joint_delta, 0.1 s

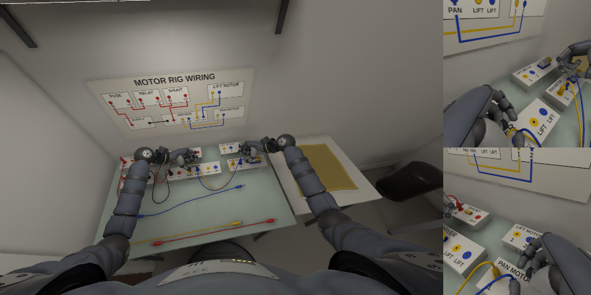R joints 21 22 -18 85 64 -69 2, 537 -118 74, -28 54 -79, 92 39 -7, 9, tips 18 30 107, 18 64 107, 6 43 74, -10 40 66, -21 39 59. L joints 13 15 -6 90 63 -75 -1, 505 107 78, -30 -65 -70, -93 38 4, 9, tips 18 -30 106, 18 -64 108, 7 -44 74, -10 -40 66, -21 -40 59. Torso joints 752. Base. Camera 126 -3 677, 62 -2 -78, -4 -100 0

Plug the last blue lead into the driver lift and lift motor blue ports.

R508515491535466491524499t500500499i500500500m500500500r500500499l500500500 L507519489545460488532501t500501500i500500500m500500500r500500500l499500500 B500500500
